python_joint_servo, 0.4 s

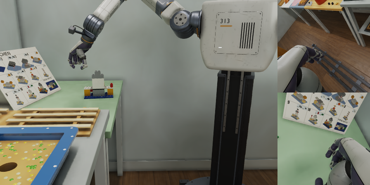R joints 24 132 -62 115 76 -54 118, 237 -675 951, 10 4 -99, -26 -96 -6, 32, tips 16 14 111, 16 78 109, 6 43 74, -10 41 66, -22 39 60. L joints 75 38 -45 104 54 -103 45, 593 199 1085, 0 0 -100, -100 0 0, 96, tips 15 12 123, 21 -106 124, 4 -106 125, -13 -107 122, -28 -104 102. Torso joints 648. Base. Camera 1168 54 1150, -88 -40 -26, -41 91 -1
right.servo_j([0.416, 2.300, -1.089, 2.013, 1.323, -0.939, 2.058])
right.gripper.move(0.032)
right.move_thumb(0.016, 0.014, 0.111)
right.move_index(0.016, 0.078, 0.109)
right.move_middle(0.006, 0.043, 0.074)
right.move_ring(-0.010, 0.041, 0.066)
right.move_little(-0.022, 0.039, 0.060)
left.servo_j([1.308, 0.671, -0.790, 1.814, 0.935, -1.804, 0.788])
left.gripper.move(0.096)
left.move_thumb(0.015, 0.012, 0.123)
left.move_index(0.021, -0.106, 0.124)
left.move_middle(0.004, -0.106, 0.125)
left.move_ring(-0.013, -0.107, 0.122)
left.move_little(-0.028, -0.104, 0.102)
torso.move(0.648)
base.move(0.000, 0.000, 0.000)

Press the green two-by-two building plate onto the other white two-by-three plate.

right.servo_j([0.394, 2.110, -1.069, 1.729, 1.303, -0.679, 1.508])
right.gripper.move(0.024)
right.move_thumb(0.016, 0.017, 0.108)
right.move_index(0.016, 0.075, 0.108)
right.move_middle(0.006, 0.043, 0.073)
right.move_ring(-0.010, 0.040, 0.066)
right.move_little(-0.021, 0.039, 0.060)
